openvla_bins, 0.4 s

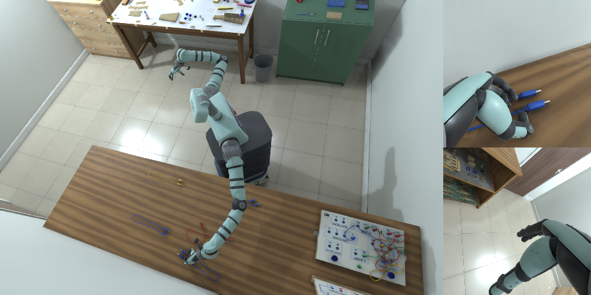R -339 -543 1751, 9 32 94, -93 37 -4, 81, tips 13 -10 103, 18 89 104, 3 90 105. L -203 626 1334, -50 5 86, 50 -80 34, 14, tips 14 -21 90, 14 -58 92, 5 -36 62. Base. Camera 1446, -13 -45 -88

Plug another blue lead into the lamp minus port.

128 128 128 128 128 128 255 128 128 128 128 128 128 128 128 128 111 122 139 128 128 128 43 128 128 128 128 128 128 128 128 128 128 128 128
